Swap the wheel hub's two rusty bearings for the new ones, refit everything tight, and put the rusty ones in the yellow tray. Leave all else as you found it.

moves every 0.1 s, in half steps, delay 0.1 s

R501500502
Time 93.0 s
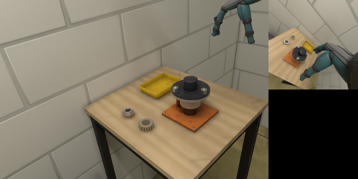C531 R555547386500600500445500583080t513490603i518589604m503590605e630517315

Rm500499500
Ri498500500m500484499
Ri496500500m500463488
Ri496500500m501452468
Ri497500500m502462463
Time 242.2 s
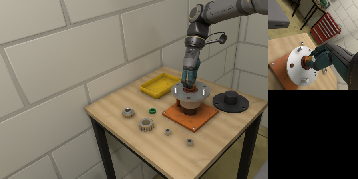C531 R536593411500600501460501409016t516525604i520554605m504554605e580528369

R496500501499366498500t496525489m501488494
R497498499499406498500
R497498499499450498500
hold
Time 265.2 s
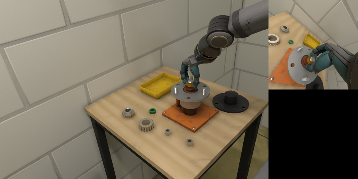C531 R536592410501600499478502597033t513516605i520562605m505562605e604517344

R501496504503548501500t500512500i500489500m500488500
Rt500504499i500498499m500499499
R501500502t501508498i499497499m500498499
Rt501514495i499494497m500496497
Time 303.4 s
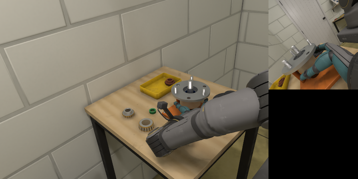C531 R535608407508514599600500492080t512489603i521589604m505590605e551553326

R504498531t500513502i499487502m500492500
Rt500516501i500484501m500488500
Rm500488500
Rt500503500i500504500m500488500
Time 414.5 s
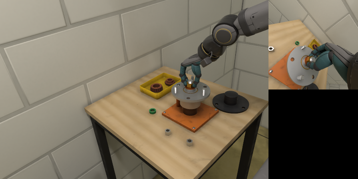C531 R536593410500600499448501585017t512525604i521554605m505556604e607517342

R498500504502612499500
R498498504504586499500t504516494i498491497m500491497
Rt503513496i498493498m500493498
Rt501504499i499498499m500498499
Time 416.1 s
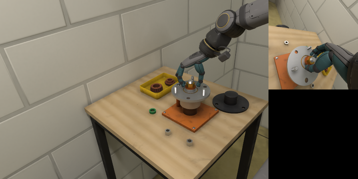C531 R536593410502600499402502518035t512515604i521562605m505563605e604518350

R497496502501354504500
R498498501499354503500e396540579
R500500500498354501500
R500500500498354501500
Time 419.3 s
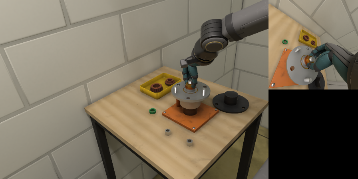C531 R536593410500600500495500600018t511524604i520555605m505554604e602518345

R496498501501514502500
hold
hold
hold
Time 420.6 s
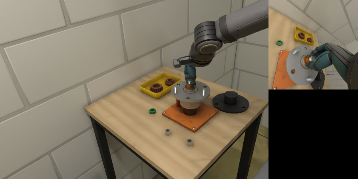C531 R536593410501600500496500600020t512523604i520556605m505555604e602518345

R498500501499392503500t501498500i500502500m500502500
R498498501501392502500t501497500i500504500m500503500
R499498503501402502500t500494500i500505500m500506500
R499498503503410501500m500506500
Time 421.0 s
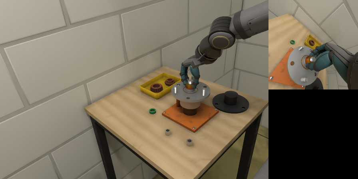C531 R536593410500600499438501578028t513520604i520560605m505560604e608517343

R501498502500410500500m500505501
R499498503500406500500m500501501
R498500501498392501500
R497498502499376503500
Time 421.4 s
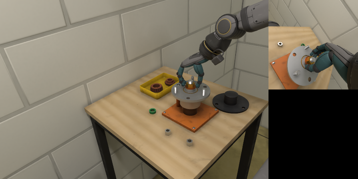C531 R536593410502600499410502543034t513516604i520562605m505564605e606518347

R497496502501364504500
R497496502501356504500
R499498503501354504500e395538577
R501500502499354503500
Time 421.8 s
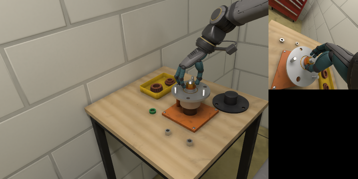C531 R535593411500600500409501458034t513516604i520563605m505563605e592521358

R500500500498356501500
R502500499499356498500
R502500499499356498500
R502500499497356499500t500501500i500499500m500499500
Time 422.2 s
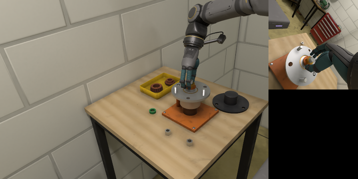C531 R536593411500600501470501405034t513516604i520563605m505563605e578530370

R500500500497386499500t500506500i500494500m500494500
R500498500498430501500t500512500i500488500m500488500
R501498502t500504500i500498500m500498500
Rt501509498i499497499m500497498
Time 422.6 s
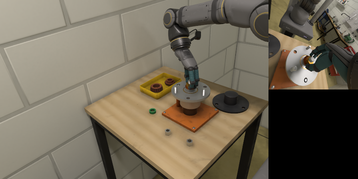C531 R535593410500600500520500402022t513521605i521556606m505556606e573535373

R500500500500528500500t502516495i498495498m500497497
R500500500500574500500t502519494i499492498m500493497
R502498499500616500500t502520494i499490498m500492498
R501498497500638500500i499490497
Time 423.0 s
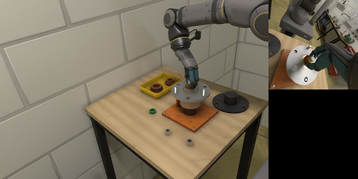C531 R536593411500600500490500400019t513523604i520556605m505554604e576532372

R501498497500646500500
R499498498500648500500
R499498498498648501500i498493498
R499498498498646501500
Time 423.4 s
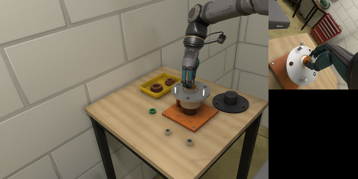C531 R536593411501600501420501440019t512523604i520554605m505554604e588523362

R499498498498646501500
R499500498500646500500
R500500500500638500500
R500500500501624502500
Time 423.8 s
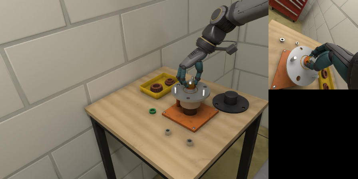C531 R536593410502600500400502509018t512523604i520554605m505554604e604518349

R498498501502606503500
R498498501502594503500
R497498502502572503500
R497498502501544502500m499491497
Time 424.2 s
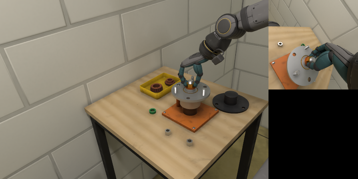C531 R536593410500600500427500568018t511524604i520555605m505555605e609517344

Rt504515495i499494498m499493497
Rt505517494i499493498m500492497
Rt505518494
Rt505520493i499491497m500490496
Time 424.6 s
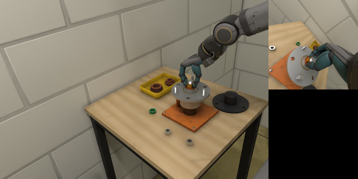C531 R536593410500600500433500574017t512524604i520554605m505555604e608517343

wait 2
R499498503500518500500
R499500503500536500500
R500500500500556500500
R500500500500566500500
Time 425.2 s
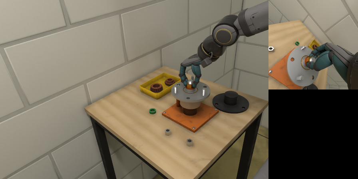C531 R536593410500600500441500581017t512524604i520553605m505555604e607517342

R499498503500574500500
R499498503500574500500
R501498502501556502500
hold
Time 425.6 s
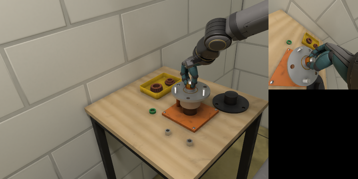C531 R535593410500600500481500598017t510525604i520553604m505556605e603517344

Rt508519493i498493498m499488495
hold
hold
Rt506515496i499494499m500491497
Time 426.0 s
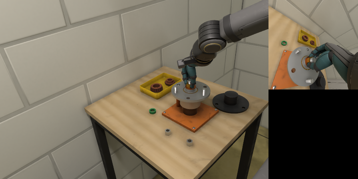C531 R535593410500600501486499599017t511525604i520553605m505556605e603518344

R502500503499494498500t501505499i500498499m500497499
R504500502499462498500t499499500i500501500m500501500
R503500501497424499500t499499500
R503500501498404501500t499498500i500502500m500502500
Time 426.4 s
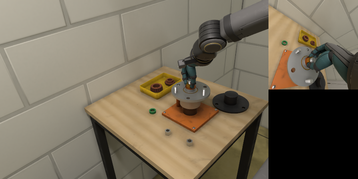C531 R535593410501600500475500597020t511523604i521554605m505557605e605517343

R501498502499404503500t499498500i500502500m500502500
R501498504502412503500t500493500i500506500m500506500
R501498504501418502500t501493500i500507500m500507500
R501500504501414502500t502495500i499505500m500505500
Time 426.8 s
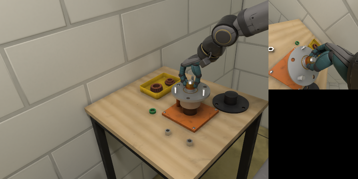C531 R536593410500600499425501566031t510518604i521560605m505562605e609517344

R499500503500408500500m500501500
R498500501500390500500m500498500
R497496502501372502500t501500500m500498500
R497496502501360504500
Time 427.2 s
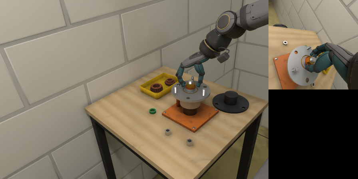C531 R536593410502600499403502523034t512516604i520562605m505563605e603518350

R498496504501354504500e394530571
R499498503499354503500
R500500500498354501500
R500500500498354501500
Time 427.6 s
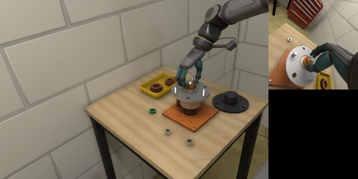C531 R535593411500600501423501436034t513516604i520562605m505562605e586524362

R502500499498354501500
R502500499498354501500
R502500499499360498500t500502500i500499500m500498500
R500500500499398498500t500507500i500493500m500493500
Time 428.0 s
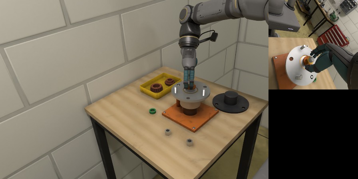C531 R536593410500600500497500400033t513516604i520562605m505562605e575533372

Rt500511500i500489500m500489500
Rt500504500i500496500m500497500
R501498502500496500500t501506499i500498499m500498499
Rt501513496i499495498m500496498
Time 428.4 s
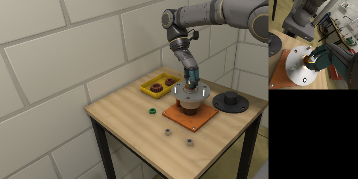C531 R535593410500600500521500402022t513521605i520556605m505556605e572536373

Rt502519494i499492498m500492497
Ri499491498
Rt501518494i499490497m500491497
Ri499490497
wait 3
R503498501
hold
hold
R503498501500522500500
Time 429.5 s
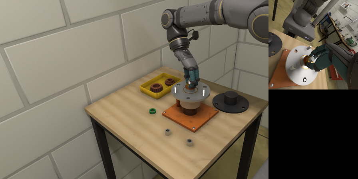C531 R535593411500600500521500402019t513524604i520556605m506554605e572536373

R503498501500544500500
R503498501500562500500
R503498501500568500500
R503498501500570500500t505518494
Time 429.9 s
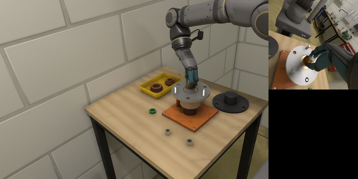C531 R535593411500600500498500400017t510524604i520554605m506554605e575533372

R503498501500566500500
R503496501500548500500
Rt509518494
hold
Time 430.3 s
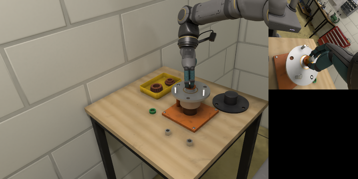C531 R535593411501600500465500406015t507525603i521554604m506553604e579530370

R502498499501504502500t511517495
hold
Rt512517494
hold
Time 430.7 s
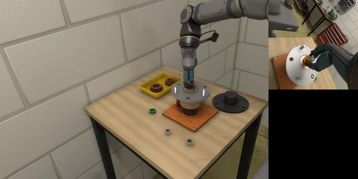C531 R535593411500600500462500407015t508526603i521554605m506552604e580529370

Rt513518494i498492498
R502498499
Rt514518494
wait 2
R504498499t509511497i498494498m499497498
R506498498t501502500i500499500m500499500
Rt500499500i500501500m500501500
Rt500499500i500502500m501502500
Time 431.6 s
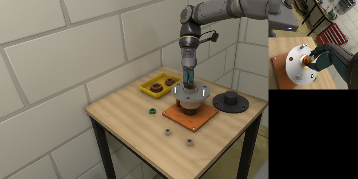C531 R535593411500600500462500407017t507524604i521555605m505553604e580529370

Rt501498500i500502500m500502500
Rt501498500i500503500m500503500
Rt503493500i500507500m500507500
Rt505492500i500505500m500509500
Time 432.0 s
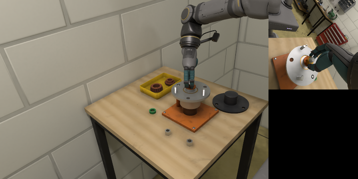C531 R536593411500600500462500408024t508521604i521558605m506557604e580529369

Rt505494500i499504500m500506500
R500498500t503498501m500502501
R500482500500502500500t501499501i499502501m500501501
R498460501500506500500i500502500
